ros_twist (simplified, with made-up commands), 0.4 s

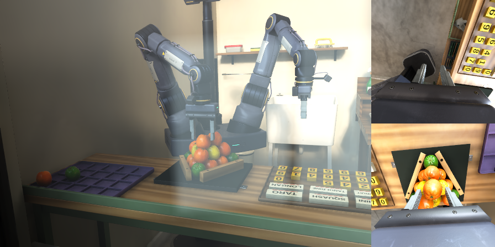R 455 -155 151, 0 -1 -100, -53 -85 0, 61. L 375 282 182, 0 0 -100, 88 -47 0, 36. Base. Camera 1615 -421 443, -97 17 -20, 18 98 -5

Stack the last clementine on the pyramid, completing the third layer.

right_twist: {linear: {x: -0.020, y: -0.169, z: 0.079}, angular: {x: 0.00, y: 0.00, z: 0.00}}
right_gripper: {position: 0.061}
left_twist: {linear: {x: 0.000, y: 0.001, z: 0.000}, angular: {x: 0.00, y: 0.00, z: 0.00}}
left_gripper: {position: 0.036}
cmd_vel: {linear: {x: 0.000, y: 0.000}, angular: {z: 0.000}}
